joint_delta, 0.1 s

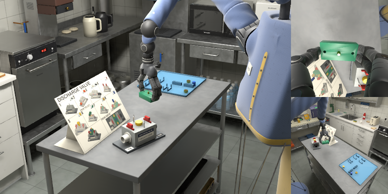R joints -26 129 -4 128 -44 8 20, 520 -526 162, 0 -1 -100, -50 87 0, 98, tips 0 -63 177, 15 58 178, -15 58 178. Torso joints 821. Base. Camera 775 1456 1025, -11 -91 -40, -99 13 -2

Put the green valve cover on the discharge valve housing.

R456528570514503503553485t500522499i500483499m500483499 B500500500
